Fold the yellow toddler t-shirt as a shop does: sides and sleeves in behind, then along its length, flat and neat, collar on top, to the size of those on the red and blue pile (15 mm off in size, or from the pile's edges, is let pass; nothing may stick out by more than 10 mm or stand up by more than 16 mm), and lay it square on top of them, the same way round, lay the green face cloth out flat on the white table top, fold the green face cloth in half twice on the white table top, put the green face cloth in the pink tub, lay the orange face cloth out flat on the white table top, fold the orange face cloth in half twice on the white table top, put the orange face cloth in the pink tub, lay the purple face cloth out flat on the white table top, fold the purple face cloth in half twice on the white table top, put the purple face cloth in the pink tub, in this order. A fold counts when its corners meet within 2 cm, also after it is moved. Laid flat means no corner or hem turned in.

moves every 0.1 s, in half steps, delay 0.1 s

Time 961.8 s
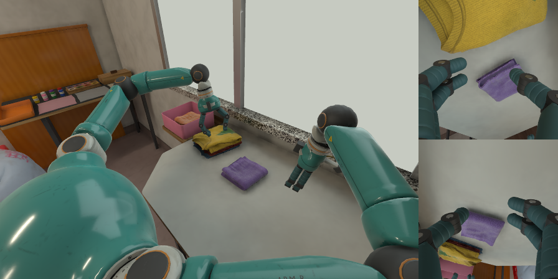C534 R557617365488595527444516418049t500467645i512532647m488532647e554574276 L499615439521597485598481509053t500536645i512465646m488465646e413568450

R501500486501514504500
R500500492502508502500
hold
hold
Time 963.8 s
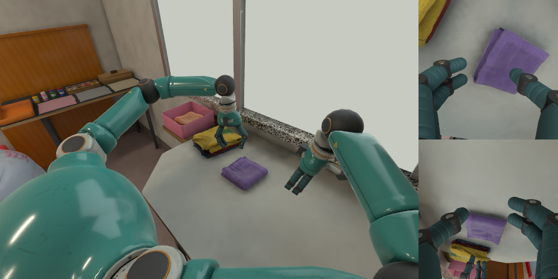C534 R557616362487595530435515425049t500466645i512532647m488533647e553574272 L514622419508599493589490455053t500536645i512465646m488465646e437569442

L530522461505528503500
L533526460505526505500
L533530458505526503500
L528532461505526503500
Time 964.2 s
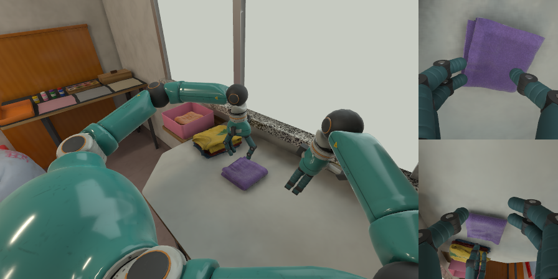C534 R557616362487595530435515425049t500466645i512532647m488533647e553574272 L521627411504600496578495438053t500536645i512465646m488465646e447572436

L525532466505526503500
L520532473504524503500
L514530482504522503500
L508526491502514502500
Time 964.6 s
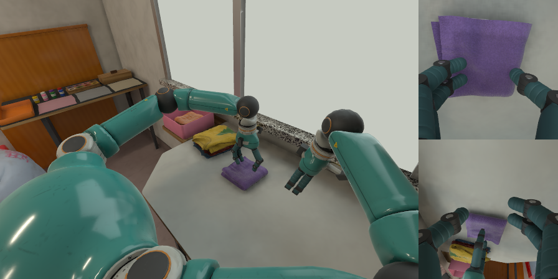C534 R557616362487595530435515425049t500466645i512532647m488533647e553574272 L526634404501600499565499424053t500536645i512465646m488465646e456575430

L503522495e505502495
L500522498e500502500
L500520498500500498500
L500518498
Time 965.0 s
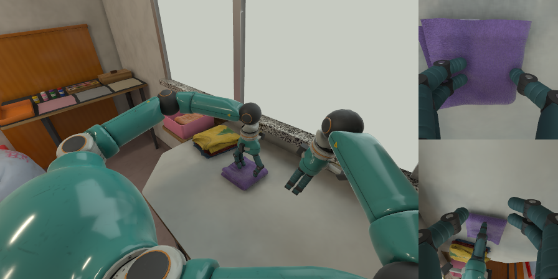C534 R557617362487595530435515425049t500466645i512532647m488533647e553574272 L527640403500600499561500421053t500536645i512465646m488465646e458577429

L502512500
L500510500
L500504500
hold
